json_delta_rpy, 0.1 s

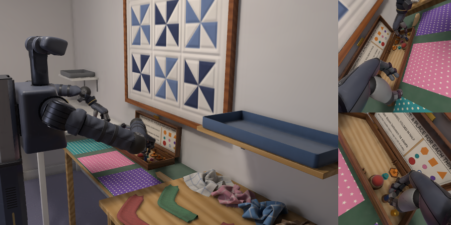R 588 52 63, 0 0 -100, 86 51 0, 7, tips 15 37 124, 24 59 125, 6 59 125, -10 42 56, -22 42 51. L 445 355 178, 0 0 -100, -72 70 0, 29, tips 14 -25 125, 24 -69 125, 7 -69 125, -10 -40 66, -21 -39 60. Base. Camera -215 -1473 705, 52 82 -23, 85 -53 1

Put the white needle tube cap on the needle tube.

{"right": {"position": {"x": 0.1, "y": 0.1, "z": -1.0}, "grip": 0.00}, "left": {"grip": 0.31}}
